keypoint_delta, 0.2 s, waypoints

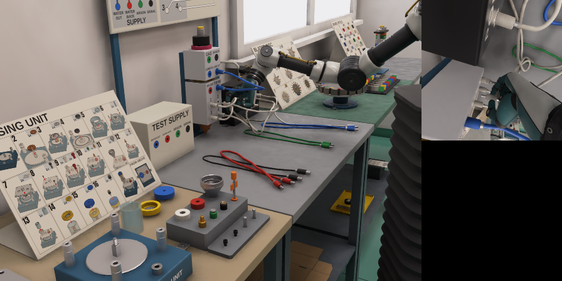R 36 423 1535, -80 9 -60, 14 99 -4, 1, tips 16 35 106, 19 57 108, 7 44 62, -10 44 56, -22 42 50. Base. Camera 548, -1 34 94, 100 4 0

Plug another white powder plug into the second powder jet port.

R492498504501505502499496502t505524484i504477483m499500501r500500500l500500500 B500500500
